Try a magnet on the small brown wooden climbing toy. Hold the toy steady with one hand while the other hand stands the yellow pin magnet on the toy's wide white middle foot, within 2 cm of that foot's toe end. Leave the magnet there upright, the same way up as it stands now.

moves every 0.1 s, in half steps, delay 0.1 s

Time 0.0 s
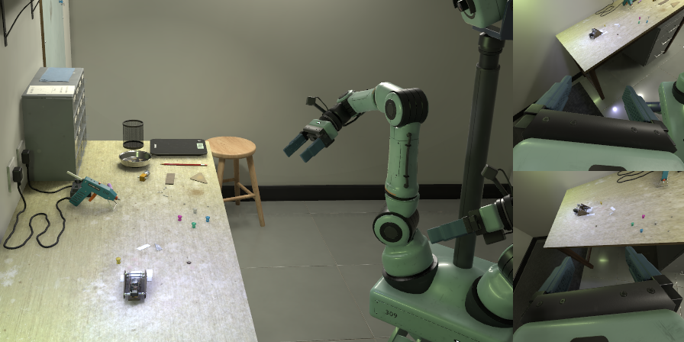C522 R534663689431557456460520589094e599610646 L597648544420552528550534580094e702618576

hold
R500496500 L500496500
R500488500e513486504 L500486500e496484504
R500474500e520472508 L500472500e494468509
R500458500e524456510 L500458500e492452509
R499446499e523452508 L500446500e493446507
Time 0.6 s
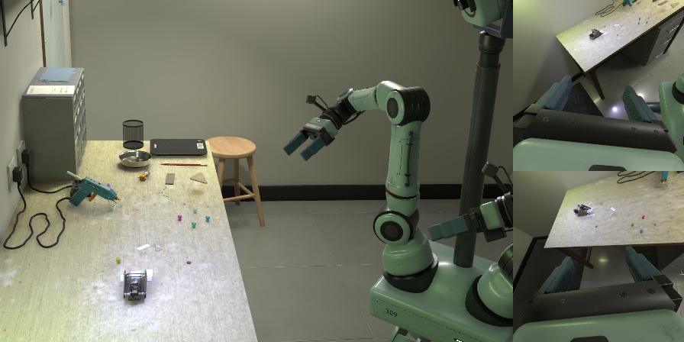C522 R534661689431557456460520589094e600609647 L598646544420552528550534580094e702616576

R499436499e521450504 L499438499e493446507
R499438499e517450503 L499438499e494448506
R500444500e511452503 L499444499e496448504
R500448500e509452503 L499446499e497450503
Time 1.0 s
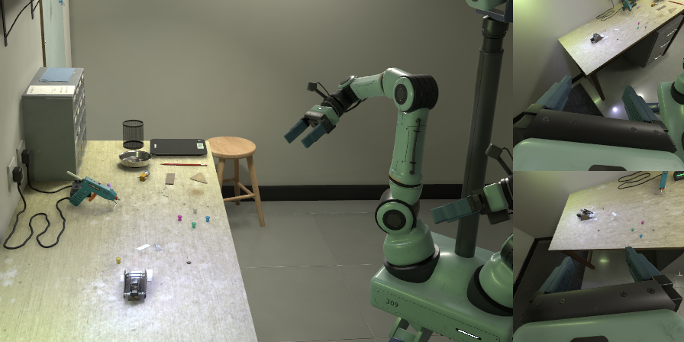C522 R534651688431557456460520589094e604600648 L597636544420553528550534580094e701607577

R500448500e509452503 L500446500e497450503
R499450499e506450503 L500450500e499450501
R499450499e504448501 L500450500e499448501
R499448499e501446501 L499448499e497446503
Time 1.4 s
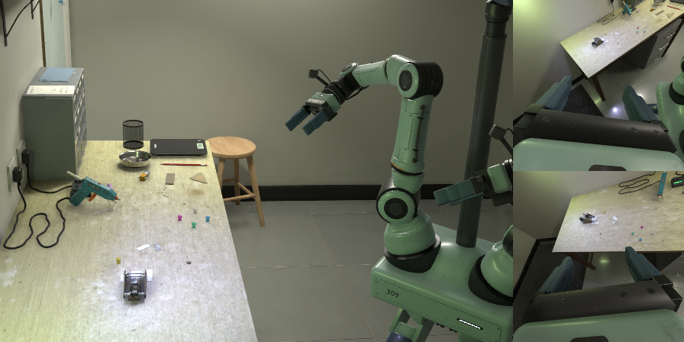C522 R534641688431557456460520589094e605592648 L597626544420552528550534580094e700599578

R499446499e501446501 L499446499e497444503
R499446499499500501500e500446500 L499446499499500501500e497444503
R499448499e500446500 L499448499e499444501
R501450499e497446500 L499448499e497444503
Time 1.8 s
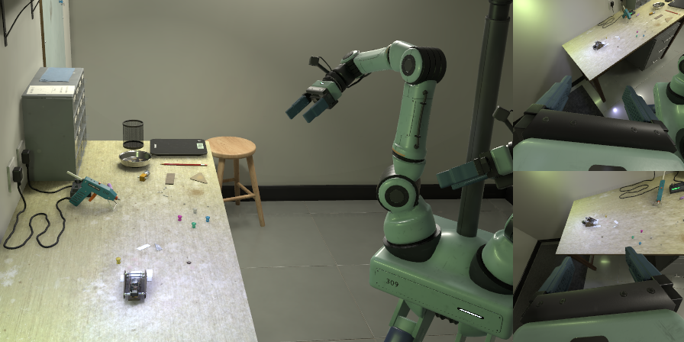C522 R534632688431557456460520589094e606583648 L597617544420552528550534580094e700589578

R500454500e496446499 L500454500e497444503
R501462501501500499500e492446500 L501464501501500499500e497446503
R501476501e493460501 L503480503e499460504
R503490503e496480501
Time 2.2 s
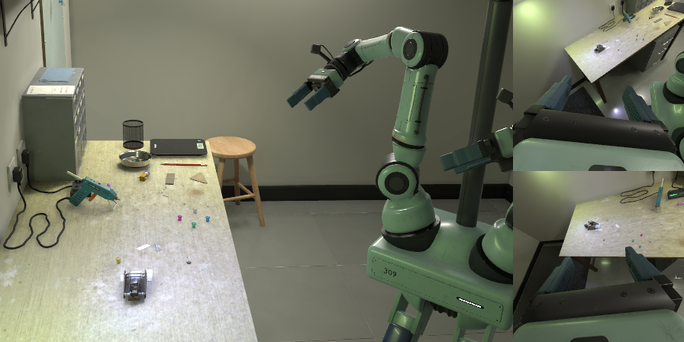C522 R534624688431556455459521589094e605573648 L597609544419552528550535580094e699580579

Re501496501 L501502501
hold
hold
hold
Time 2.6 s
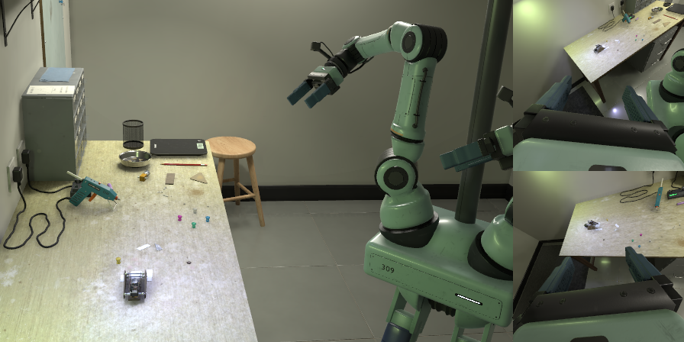C522 R534623689431557456460520589094e605571649 L598609545420552528550534580094e699577579

hold
R492510500501504499460
R484526507503508497460
R468554513506516491460
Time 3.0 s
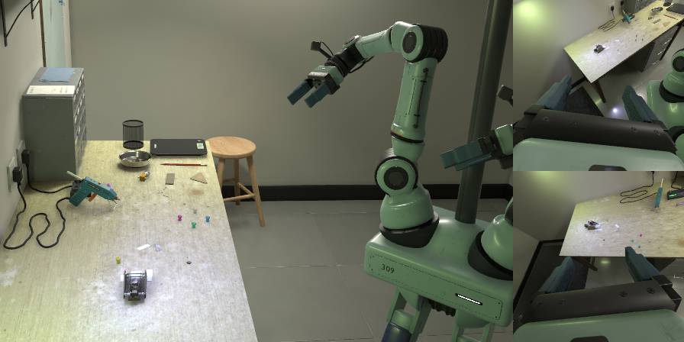C522 R534623688431557456460520589079e605571649 L597608544420552528550534580094e699577579

R451578516508524489480
R436600519511532486500
R432612523513536484500
R428618524513538484500
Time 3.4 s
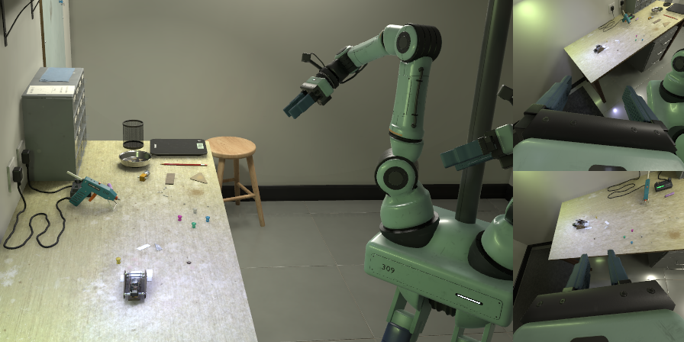C522 R527635691430563467472518594034e600570648 L597608544420552528550534580094e699577579

R427618523511540483500
R421616515511538483500
R418612503513536484500
R414606491511532486500
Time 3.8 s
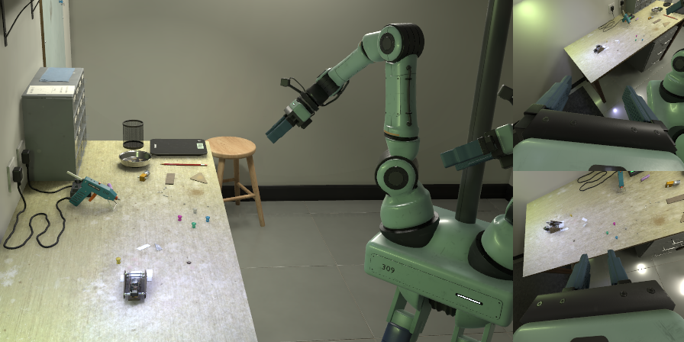C522 R514655695431571487496514599034e589571651 L597608544420552528550534580094e699577579

R409600478511528489500
R405590465507524490500
R401580453507518493500
R399570440506514494500
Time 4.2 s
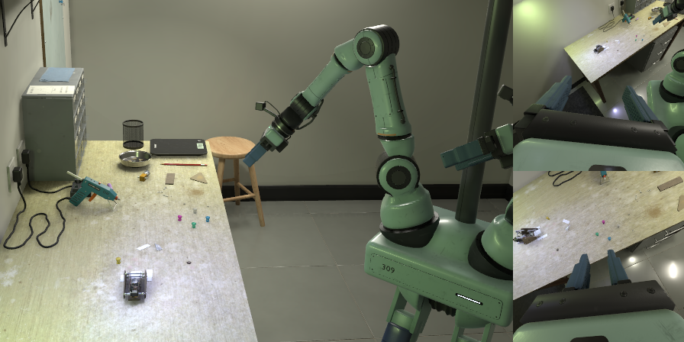C522 R499673692436577503514507599034e574574654 L597608544419552528550534580094e699577579

R398560430504510496500
R398554421503508497500
R398548419501506499500
R398548416501506499500
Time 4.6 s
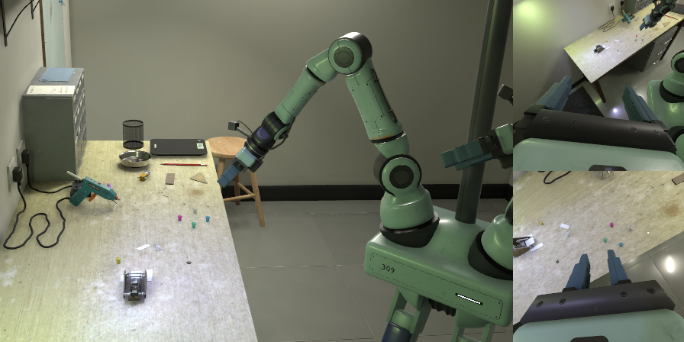C522 R481684682439579510521504598034e559580652 L597608544419552528550534580094e699577579

R398546419501504499500
R398546419501504499500
R399546420501506499500
R398546419501506499500
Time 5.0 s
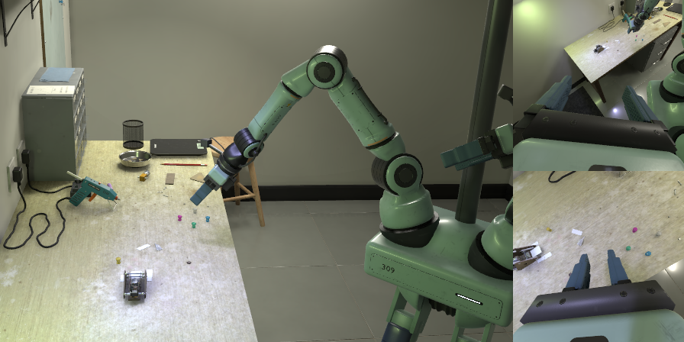C522 R464693667441580512524503597034e545589645 L597608544419552528550534580094e699577579

R399546417501506499500
R399546420501504499500
R399548420501504499500
R399548420503504500500
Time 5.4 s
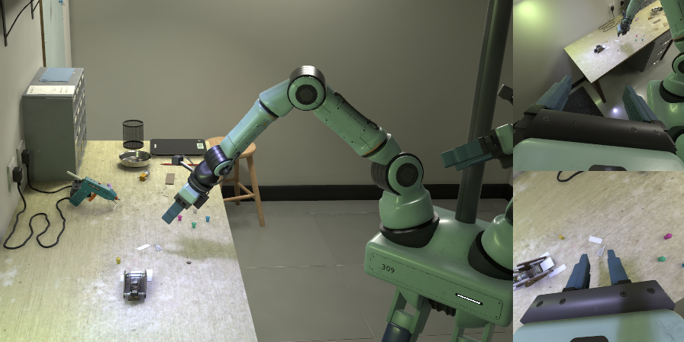C522 R447701653442580515527502596034e533601637 L597608544419552528550534580094e699577579

R399548420503504500500
R406544424501506499500
R415540433
R435530449500504500500
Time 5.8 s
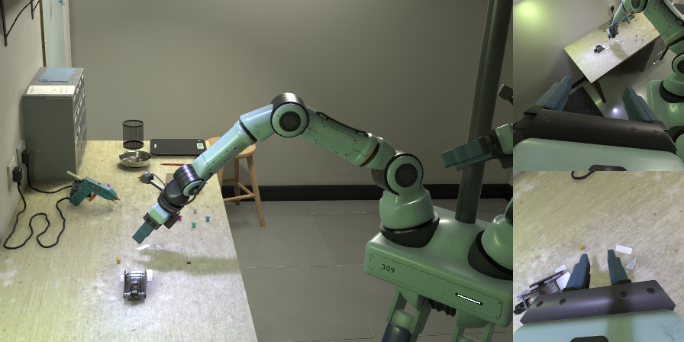C522 R429709639444581517529500596034e523618632 L597608544419552528550534580094e699577579

R455520466
R474508483e490538501
hold
hold
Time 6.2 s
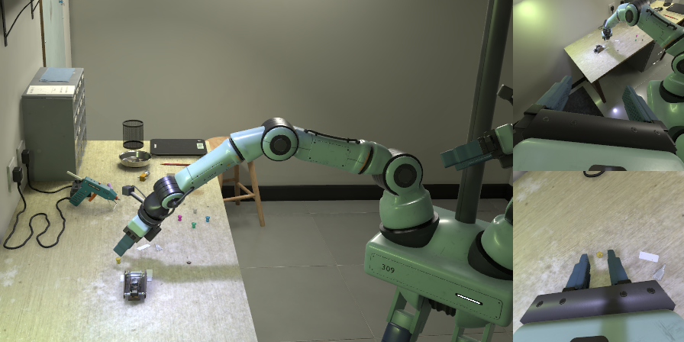C522 R420714632445581518531500595034e518631630 L597608544419552528550534580094e699577579

hold
hold
R496508501500500500489
R493518504
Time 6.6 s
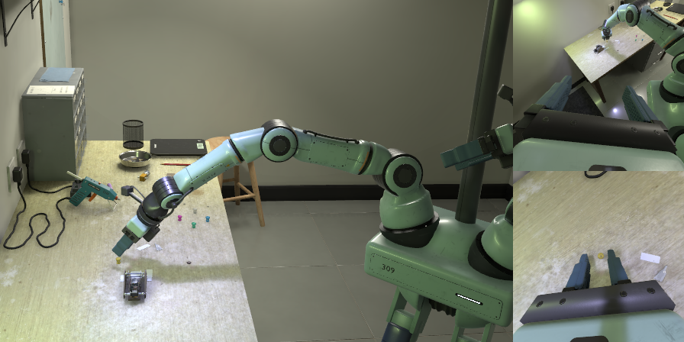C522 R420714632444581518531500595034e518632631 L597608544420552528550534580094e699577579

R487532507
R482538510
R483538509
R484532507
